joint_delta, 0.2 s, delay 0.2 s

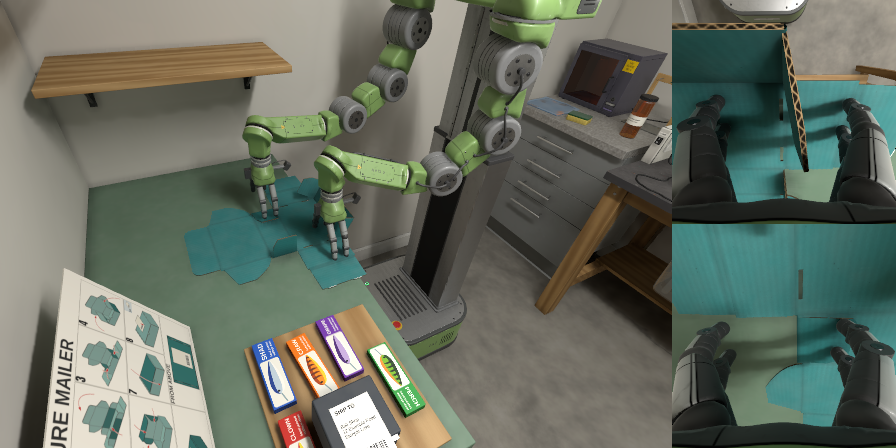R joints -8 18 33 48 131 124 56, 588 -147 851, 0 -9 -100, 4 99 -9, 120, tips 19 -69 147, 18 67 147, -18 66 147, -18 -69 147. L joints -16 -9 41 74 51 -135 -26, 462 90 835, -1 0 -100, 3 100 0, 126, tips 18 74 147, 18 -74 146, -18 -75 146, -18 75 147. Torso joints 740. Base. Camera 831 803 1550, -37 -68 -64, -89 44 4

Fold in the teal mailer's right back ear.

R481387577576457569472478t500512500i500489500m500488500r500517500 L501505490493498508490490t499497500i500503501m500503501r500496502 B500500500
